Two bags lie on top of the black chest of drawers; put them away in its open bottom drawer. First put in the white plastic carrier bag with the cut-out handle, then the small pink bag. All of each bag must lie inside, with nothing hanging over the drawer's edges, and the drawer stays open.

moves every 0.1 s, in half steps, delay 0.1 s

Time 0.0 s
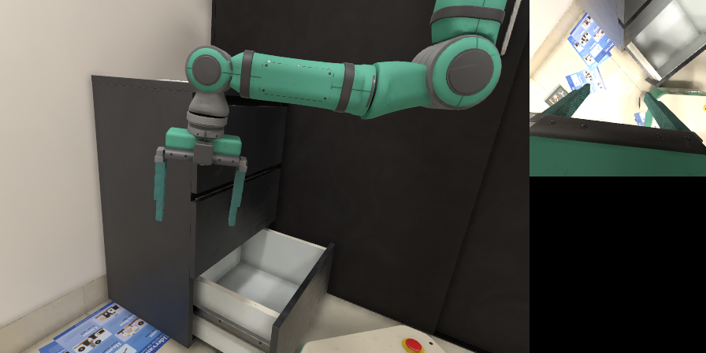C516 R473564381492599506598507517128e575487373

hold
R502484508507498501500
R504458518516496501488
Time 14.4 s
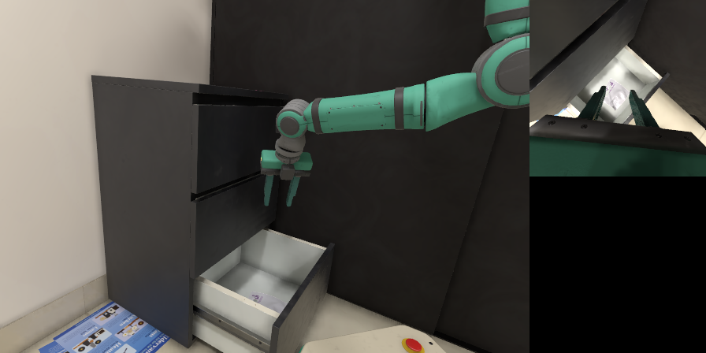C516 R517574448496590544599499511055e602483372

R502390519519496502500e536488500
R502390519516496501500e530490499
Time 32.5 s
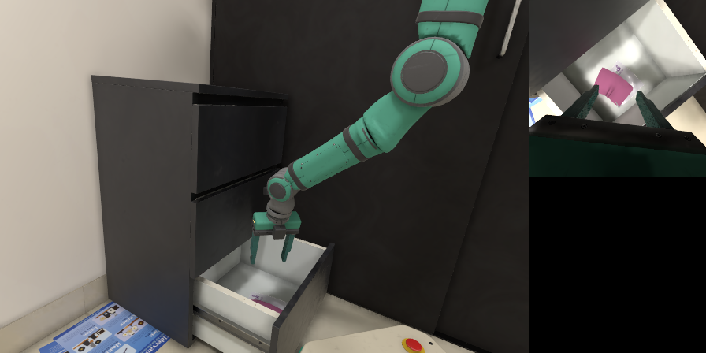C516 R515621444493596528597500525088e571487379

R498404501513480505500e603492484
R496406502514478506500
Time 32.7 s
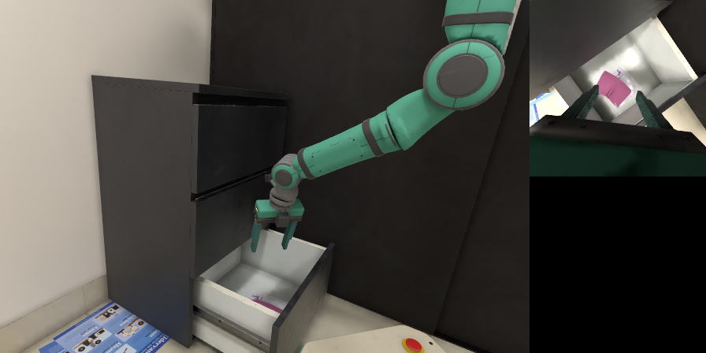C516 R514610444490594532595500532088e583486377

R496410506515476508500
R497418508515478508503
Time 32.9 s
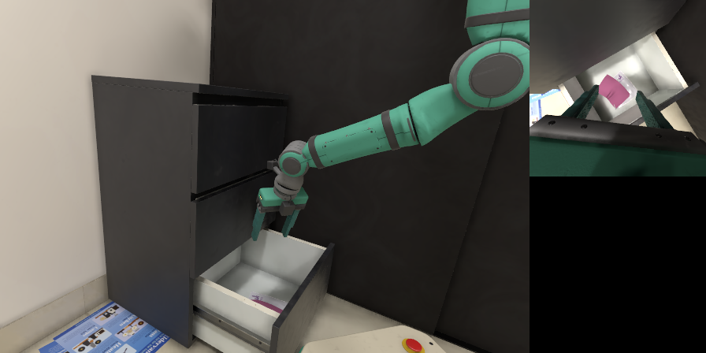C516 R514600444484592536592500540088e594485376

R499440507512482506500
R498462505509488505500
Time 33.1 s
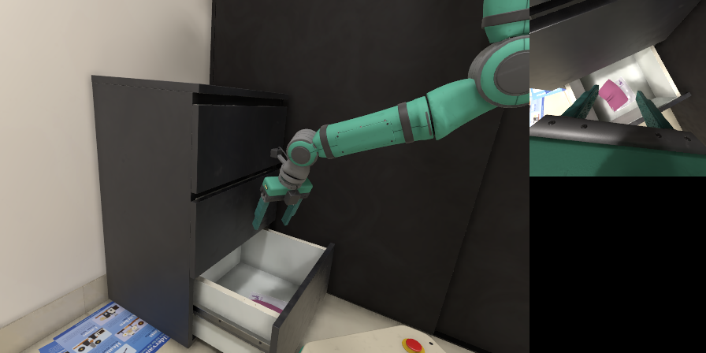C516 R513592444479590539588500547091e602483376

R497482504
R500496500501498502500
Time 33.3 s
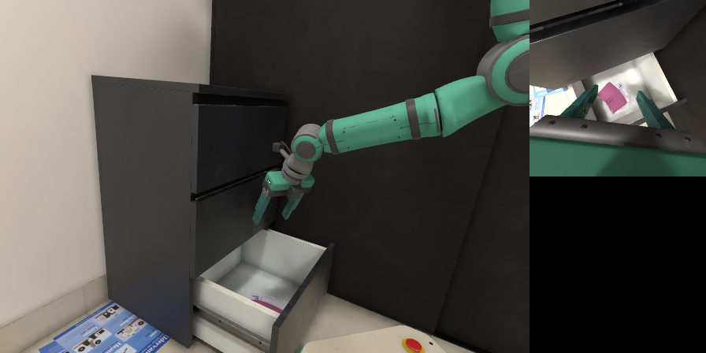C516 R513588445476588540586500550091e606482376

R500500500500498500500
R500500500
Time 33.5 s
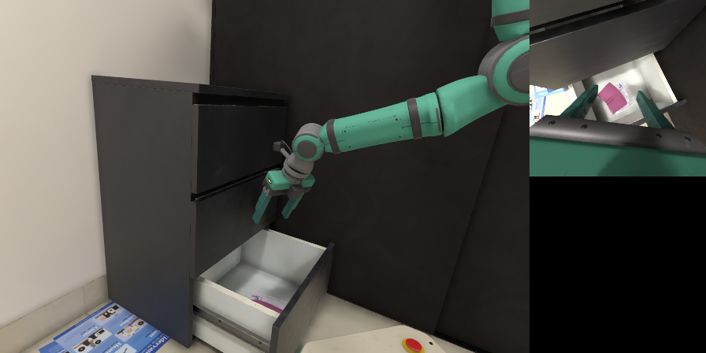C516 R513588445476588540586500551091e607482376

hold
hold
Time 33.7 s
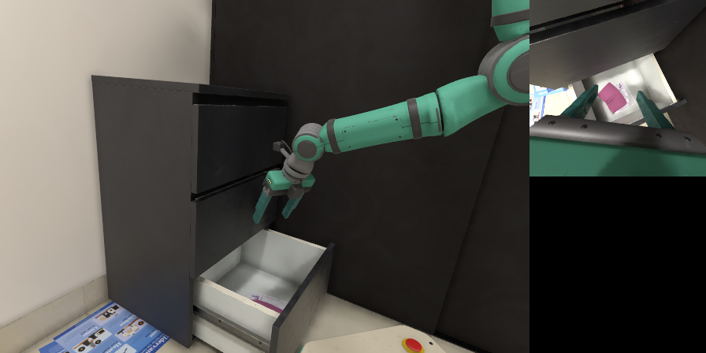C516 R513588445476588540586500551091e607482376

hold
hold
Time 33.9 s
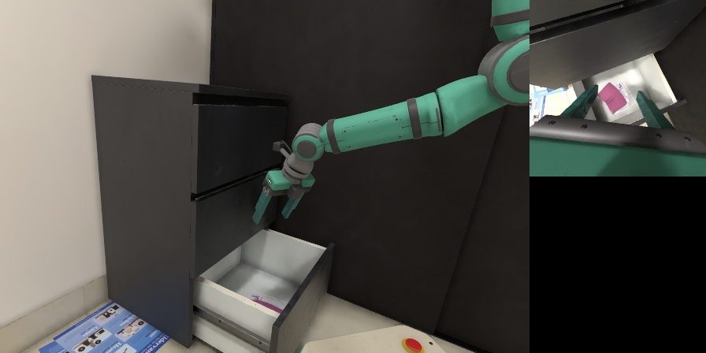C516 R513588445476588540586500551091e607482376

hold
hold
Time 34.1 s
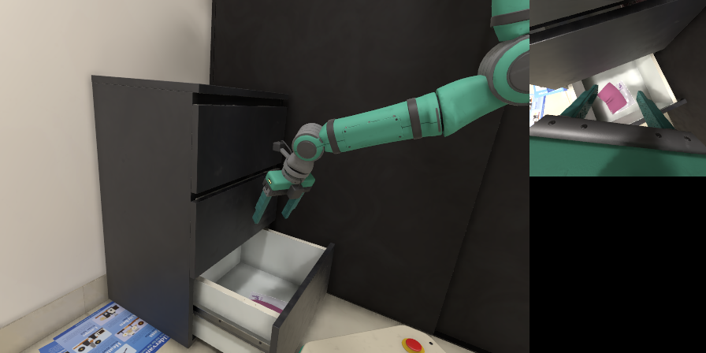C516 R513588445476588540586500551091e607482376

R500500500
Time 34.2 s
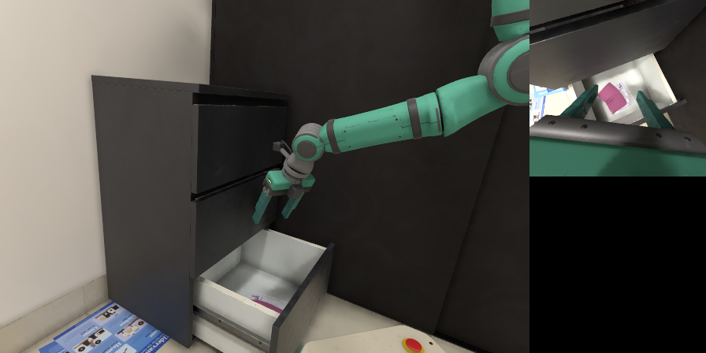C516 R513588445476588540586500551091e607482376

done
